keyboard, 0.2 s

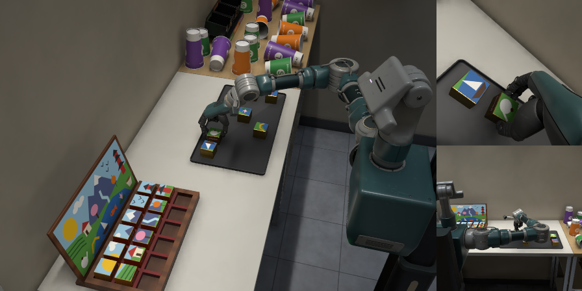R -10 991 1206, 0 100 0, -97 0 25, 44, tips 15 17 124, 24 76 125, 6 76 125, -10 40 66, -21 39 59. Base. Camera 1032, 0 66 75, 100 0 0

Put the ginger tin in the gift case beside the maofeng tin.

> r6 x14 thumb 0 3 0 index -1 2 0
